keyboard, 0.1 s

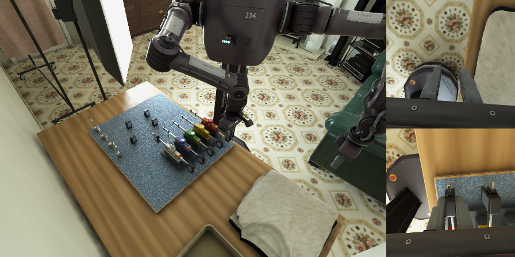R 166 707 628, 1 100 0, -71 0 -70, 14. L 521 616 419, 0 100 0, -72 0 -70, 28. Base. Camera 1542, 0 73 69, 100 0 0

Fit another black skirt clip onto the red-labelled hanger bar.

R> z12
